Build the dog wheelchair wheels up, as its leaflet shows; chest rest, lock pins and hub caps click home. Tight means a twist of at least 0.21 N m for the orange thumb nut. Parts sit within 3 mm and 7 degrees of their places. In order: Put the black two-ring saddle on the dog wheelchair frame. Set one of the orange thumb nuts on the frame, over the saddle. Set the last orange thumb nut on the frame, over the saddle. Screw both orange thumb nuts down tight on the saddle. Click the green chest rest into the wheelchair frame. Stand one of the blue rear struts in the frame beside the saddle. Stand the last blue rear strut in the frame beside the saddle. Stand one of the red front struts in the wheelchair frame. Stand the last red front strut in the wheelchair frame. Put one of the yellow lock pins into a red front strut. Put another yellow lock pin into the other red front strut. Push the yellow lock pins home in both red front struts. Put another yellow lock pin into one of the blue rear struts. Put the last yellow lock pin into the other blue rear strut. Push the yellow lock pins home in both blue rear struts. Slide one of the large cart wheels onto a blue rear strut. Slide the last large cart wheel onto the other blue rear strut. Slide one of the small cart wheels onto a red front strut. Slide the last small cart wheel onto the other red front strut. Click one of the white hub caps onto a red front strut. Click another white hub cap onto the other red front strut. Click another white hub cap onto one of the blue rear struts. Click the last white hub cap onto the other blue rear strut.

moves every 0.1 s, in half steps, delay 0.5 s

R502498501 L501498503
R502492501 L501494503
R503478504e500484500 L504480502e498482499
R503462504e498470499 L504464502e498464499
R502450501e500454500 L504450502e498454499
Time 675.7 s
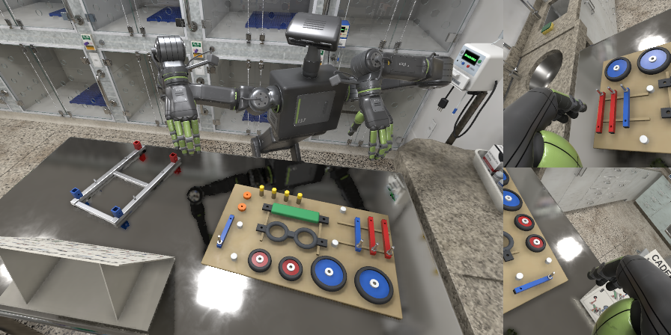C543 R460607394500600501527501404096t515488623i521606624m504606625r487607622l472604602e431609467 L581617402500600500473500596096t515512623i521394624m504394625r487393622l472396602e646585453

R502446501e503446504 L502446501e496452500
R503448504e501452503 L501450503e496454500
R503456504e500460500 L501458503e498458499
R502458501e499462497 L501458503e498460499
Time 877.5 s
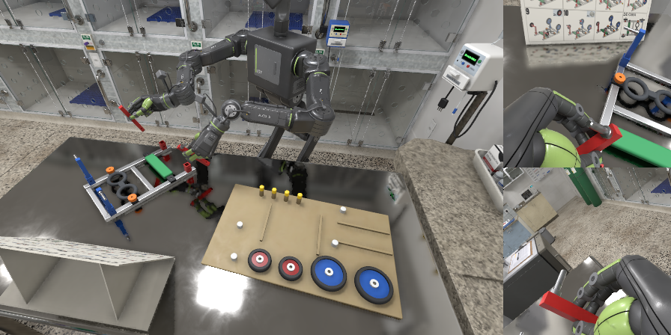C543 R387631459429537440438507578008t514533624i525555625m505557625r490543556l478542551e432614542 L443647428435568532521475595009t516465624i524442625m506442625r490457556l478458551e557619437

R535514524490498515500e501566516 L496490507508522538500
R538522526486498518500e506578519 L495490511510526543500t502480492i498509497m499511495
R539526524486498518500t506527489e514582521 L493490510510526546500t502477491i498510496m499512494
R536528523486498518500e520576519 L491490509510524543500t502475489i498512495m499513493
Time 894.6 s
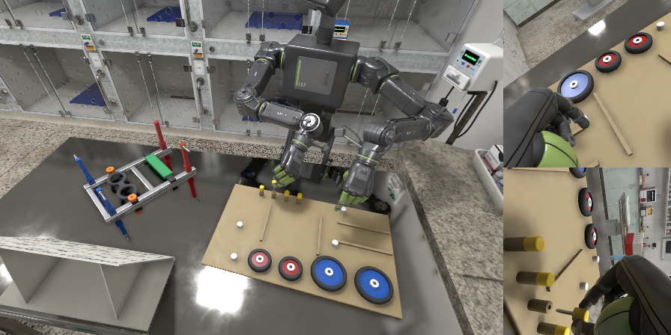C543 R520657403444583498498496400003t515534624i516558625m506544565r490541557l479541552e491626481 L570654379489599506533498594034t515487625i515420626m506456574r490460566l479461560e652617436

R470490519494508463500 L524502501494498481500t499506501m500500501
R480494512497506476500 L515502501497500487500i500498500
R492496507 L506500501498500495500
R498498504499500497500
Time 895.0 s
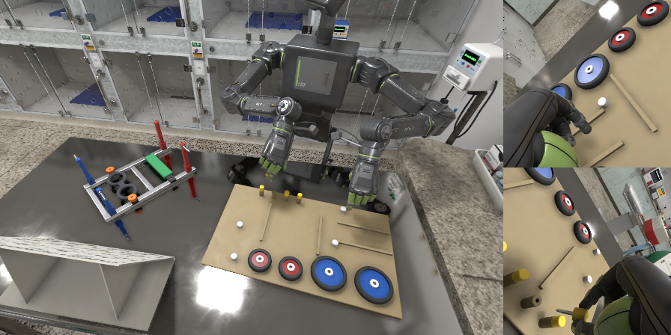C543 R513653407476597494488491401003t515534624i516558625m506545563r490542556l478542551e477631491 L578655378506600500532498595021t516479624i516430624m506456573r490460564l479461559e652615436

hold
R498498504
B500499499
B499493491
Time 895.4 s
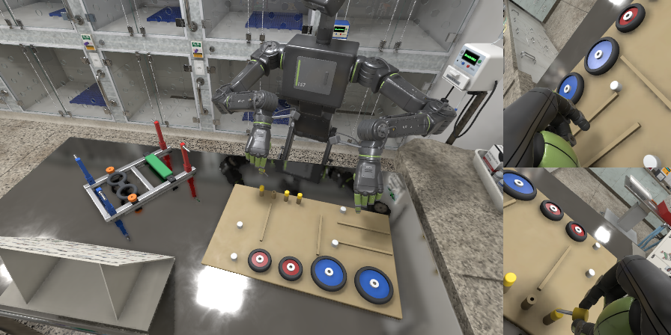C543 R509651410500600491481491402003t515534624i516558625m506545563r490543556l478542550e472634496 L583655378518598496531499595031t515485625i515421626m506456574r490460566l479461559e652614436

B498481477
B496468461
B494457447
B492450438
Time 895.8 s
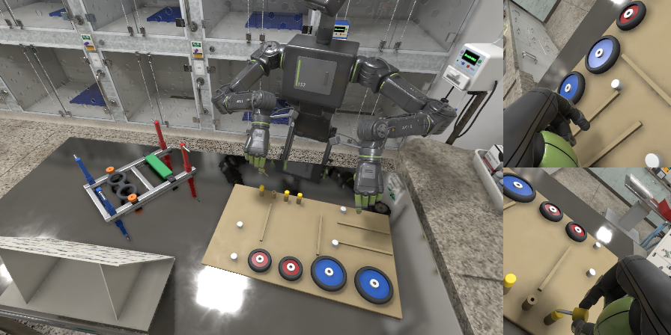C543 R509651410500600491481491402003t515534624i516558625m506545563r490543556l478542550e471635497 L583656378518598496531499595031t515485625i515421626m506456574r490460566l479461559e652614436

B491447434
B492447435
L512498499 B493451439
B493459448
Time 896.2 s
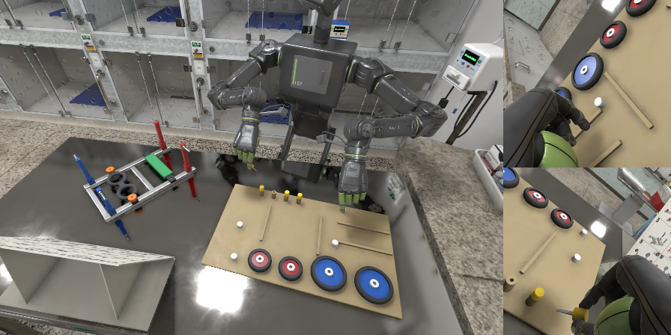C543 R484651425499600491470491405003t515534624i516558625m506545563r490543556l478542550e456635516 L554656384517598494541499591031t515485625i515421626m506456574r490460566l479461559e629614434

B495470461
B498483478
hold
hold
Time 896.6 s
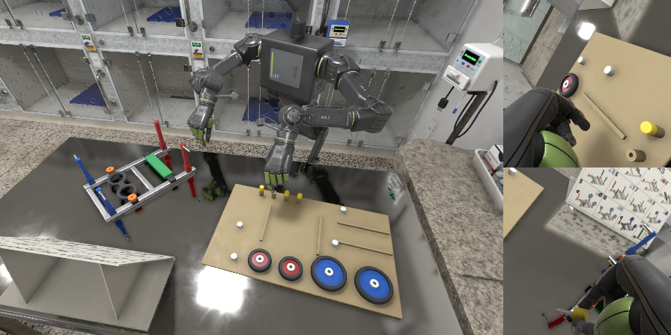C543 R448651455498600491454491412003t515534624i516558625m506545563r490543556l478542550e435635552 L510655403516598491556499583031t515485625i515421626m506456574r490460566l479461559e589614439

hold
hold
hold
hold
